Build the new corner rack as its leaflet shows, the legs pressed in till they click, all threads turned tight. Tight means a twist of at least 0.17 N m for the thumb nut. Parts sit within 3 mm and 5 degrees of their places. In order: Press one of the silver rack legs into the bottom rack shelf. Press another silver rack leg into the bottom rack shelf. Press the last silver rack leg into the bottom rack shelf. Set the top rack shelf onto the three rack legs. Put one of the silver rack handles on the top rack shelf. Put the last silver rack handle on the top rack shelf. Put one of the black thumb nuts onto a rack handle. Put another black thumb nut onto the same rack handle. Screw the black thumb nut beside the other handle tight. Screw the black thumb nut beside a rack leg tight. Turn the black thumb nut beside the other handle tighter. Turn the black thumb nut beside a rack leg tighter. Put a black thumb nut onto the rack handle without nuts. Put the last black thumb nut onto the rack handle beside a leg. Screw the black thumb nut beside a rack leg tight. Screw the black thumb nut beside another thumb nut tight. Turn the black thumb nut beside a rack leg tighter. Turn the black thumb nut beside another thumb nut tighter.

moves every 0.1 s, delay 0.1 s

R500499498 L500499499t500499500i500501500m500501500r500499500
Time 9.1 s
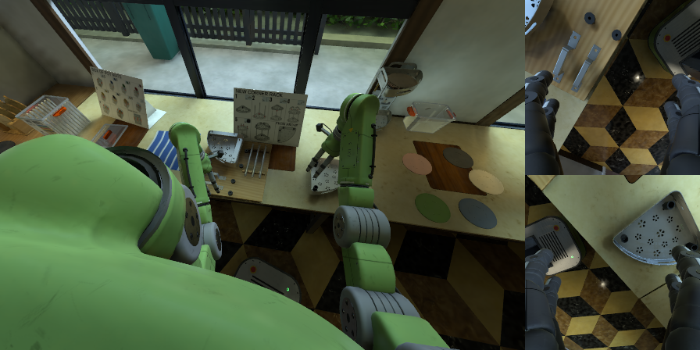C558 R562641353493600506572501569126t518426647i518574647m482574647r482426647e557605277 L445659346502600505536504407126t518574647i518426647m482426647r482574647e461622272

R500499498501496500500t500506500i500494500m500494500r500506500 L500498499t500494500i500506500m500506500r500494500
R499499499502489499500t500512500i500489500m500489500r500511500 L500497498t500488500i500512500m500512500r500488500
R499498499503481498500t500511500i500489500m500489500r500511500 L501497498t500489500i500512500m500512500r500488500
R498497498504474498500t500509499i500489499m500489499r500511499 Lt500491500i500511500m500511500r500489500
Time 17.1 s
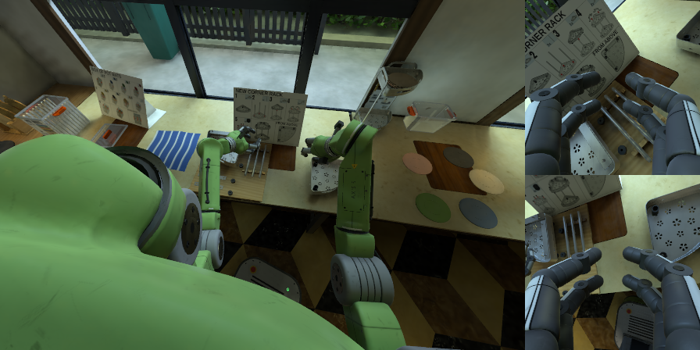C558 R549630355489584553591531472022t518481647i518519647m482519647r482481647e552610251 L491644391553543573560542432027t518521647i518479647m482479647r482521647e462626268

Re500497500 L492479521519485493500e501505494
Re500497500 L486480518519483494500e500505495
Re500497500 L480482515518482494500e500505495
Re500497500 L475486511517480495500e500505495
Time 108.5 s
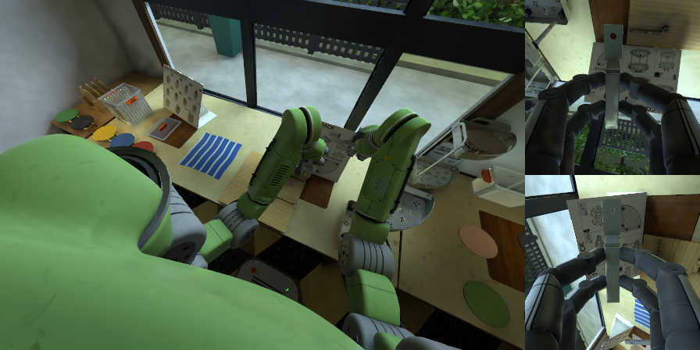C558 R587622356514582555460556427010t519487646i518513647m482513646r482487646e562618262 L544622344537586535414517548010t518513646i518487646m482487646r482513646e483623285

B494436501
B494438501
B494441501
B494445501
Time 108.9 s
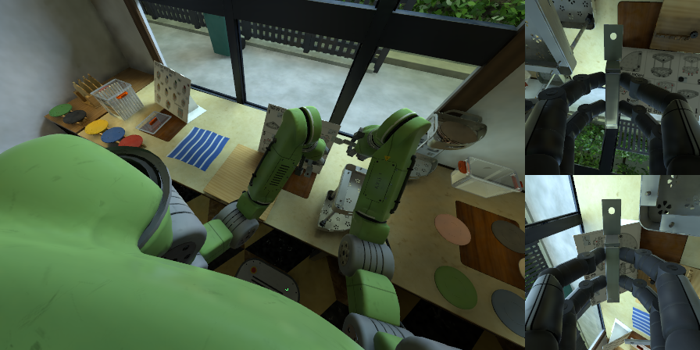C558 R586622356514582555460556427010t519487646i518513647m482513646r482487646e561618263 L544623345536586535414517548010t518513646i518487646m482487646r482513646e482623285

B495449501
B496453501
B496458501
B496464501
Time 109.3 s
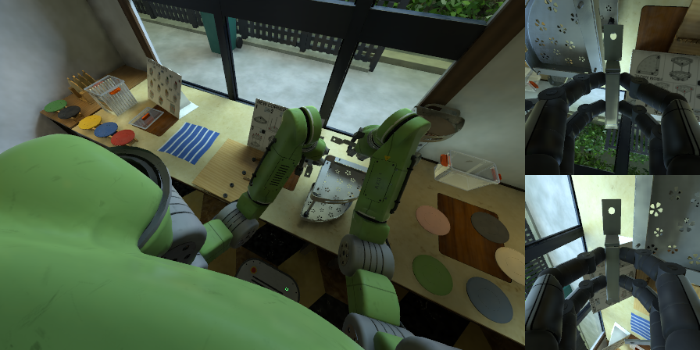C558 R586622356514582555460556427010t519487646i518513647m482513646r482487646e561618263 L544623345536586535414517548010t518513646i518487646m482487646r482513646e482623285

B497471500
B498479500
B499486500
B499493500
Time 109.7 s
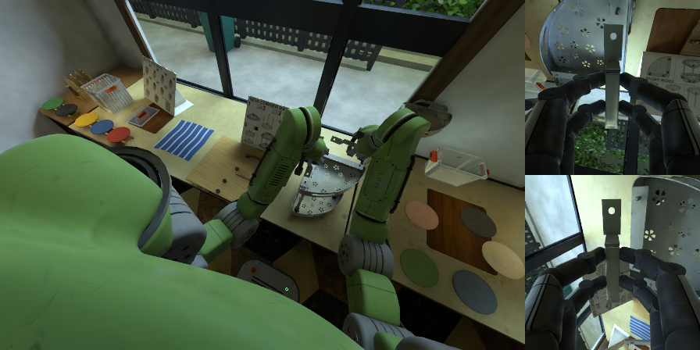C558 R586622356514582555460556427010t519487646i518513647m482513646r482487646e560618263 L544622345536586536414516548010t518513646i518487646m482487646r482513646e481623286

hold
hold
hold
hold
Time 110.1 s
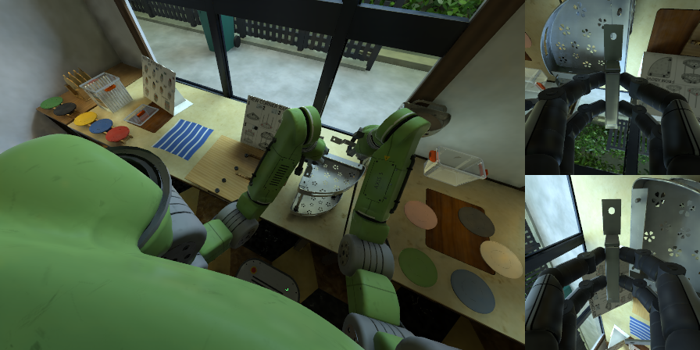C558 R587622356514582555460556427010t519487646i518513647m482513646r482487646e562618262 L544623344536586535414517548010t518513646i518487646m482487646r482513646e483623284

hold
R502502501495500501500 L503501500497500503500
R502505504489500503500 L505505502493500507500
R502507508484500504500 L507508506490500511500
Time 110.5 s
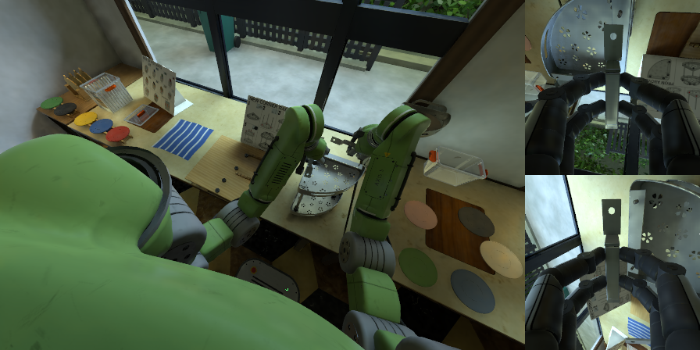C558 R587624357512586549459549423010t519487646i518513647m482513646r482487646e562614267 L545624345532590531413515547010t518513646i518487646m482487646r482513646e484620287

R503509510481500505500 L508510507488500513500
R503509510479501506500 L508510507487500513500
R503510509479501505500 L507511505487500513500
R501512506482500504500t500513495i500479490r500518492 L505513503489500512500
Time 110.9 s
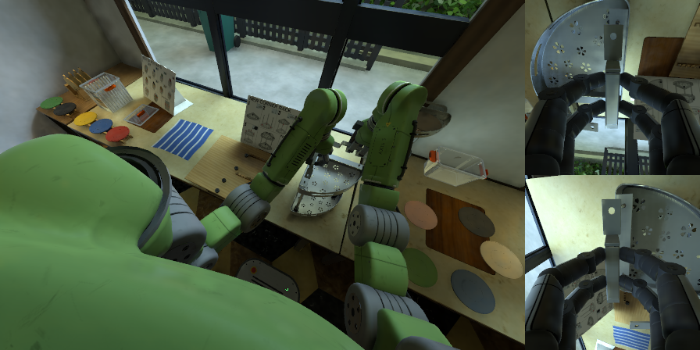C558 R588629360505598520456520413010t519487646i518513647m482513646r482487646e566599280 L548629347513598513411506545010t518513646i518487646m482487646r482513646e492607293

R500515502485500504500 L502515500491500509500
R500516499489500503500 L500516499493500507500
R499515498492500502500 L499515499495500506500
R499510498496500501500 L499509498497500503500
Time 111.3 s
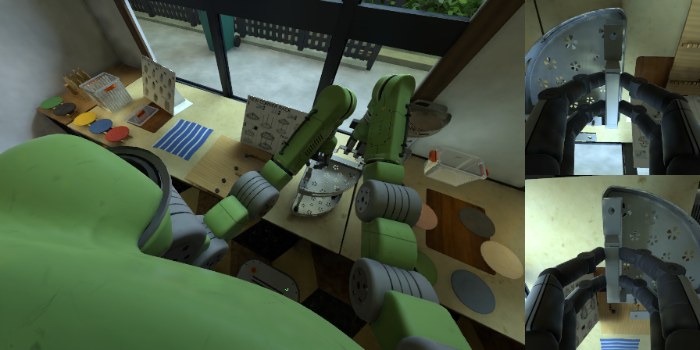C558 R588636361500600501455501411010t519487647i518513646m482513646r482487646e568591287 L549636348500600501411500545010t518513646i518487646m482487646r482513646e496602297

hold
hold
L499499499
hold
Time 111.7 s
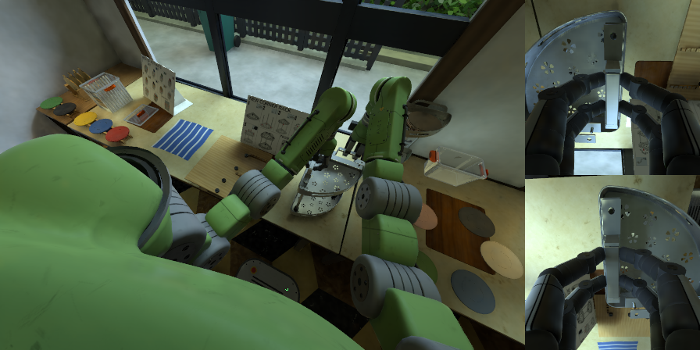C558 R588637361500600500455500411010t519487647i518513646m482513646r482487646e568592288 L549637348500600500411500545010t518513646i518487646m482487646r482513646e496602297

hold
R498500499501500499500 L498501500499499500500
R497500499502499499500 L497503501498499499500
R497503498502499499500 L497505500
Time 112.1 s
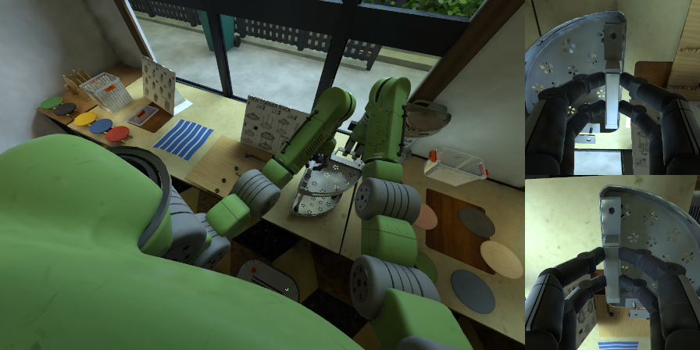C558 R588637361501600502456502410010t519487647i518513646m482513646r482487646e568593287 L548638348501600499410501544010t518513646i518487646m482487646r482513646e496602298

R498505499 L498507499e500504501
R499508499501500499500 L499509499e499502500
R499509498 L499508499
R499510498 L499508499
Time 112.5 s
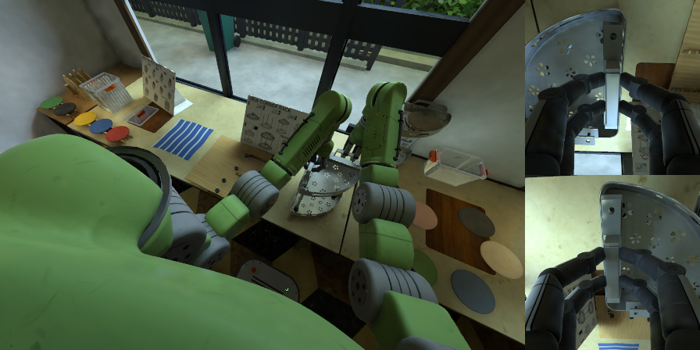C558 R588641361502600503456504410010t519487647i518513646m482513646r482487646e567596286 L548641348501600498410502544010t518513646i518487646m482487646r482513646e495604298

R499509499t500510496i500484493m500485494r500514494 L499508499t500490497i500515494m500514495r500486495
Rt500503499i500494498m500495498r500505498 L499505499t500497499i500505498m500505498r500495498
Rt500499500i500501500m500501500r500499500 Lt500501500i500499500m500499500r500501500
Rt500499500r500499500 Li500499500m500499500r500501500
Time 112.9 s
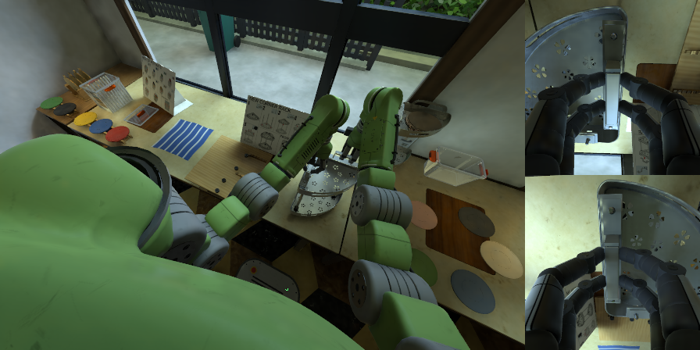C558 R588643361502600503456504410012t519485647i518514647m482514646r482485647e567597286 L548643348501600499410502544013t518514646i518485646m482485646r482514646e495606298

Rt500499500i500502500m500502500r500499500 Lt500502500i500499500m500499500r500502500
Rt500498500i500502500m500502500r500499500 Lt500502500i500498500m500498500r500502500
R500500499t500495500i500506500m500506500r500495500 Lt500505500i500495500m500496500r500505500
Rt500494500r500495500 Li500495500m500495500
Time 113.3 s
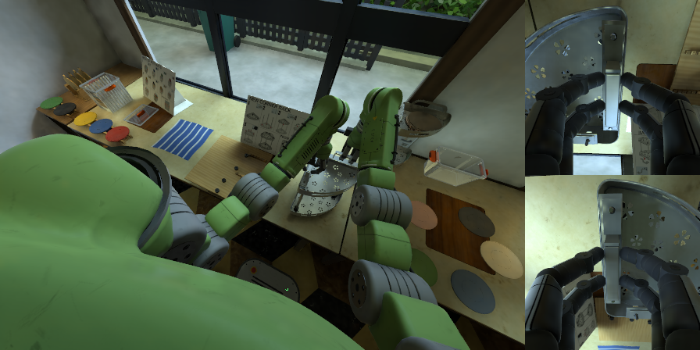C558 R588643361502600503456504410018t519483647i518517647m482517647r482483647e567597286 L548644348501600498410502544018t518517646i518483646m482483646r482517646e495606297

Rt500496500 Lt500504500r500504500
hold
R499499498
hold
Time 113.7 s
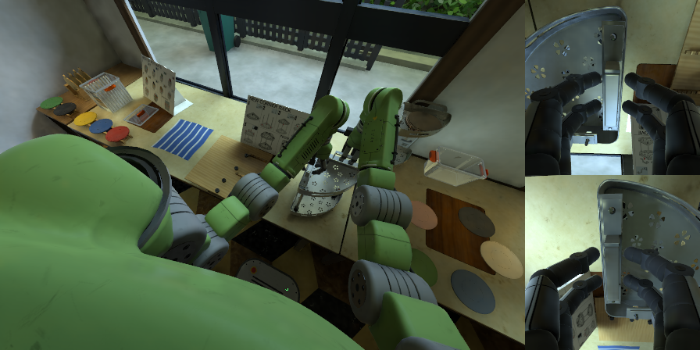C558 R588643361502600503456504410026t519479647i518521647m482521647r482479647e567598286 L548644348501600498410502544026t518521646i518479646m482479646r482520646e495606298

hold
L499488499
L499476498502500498500
L498470498508500493500
R499497498 L495470499514501488500t500503500i500497500m500497500r500504500
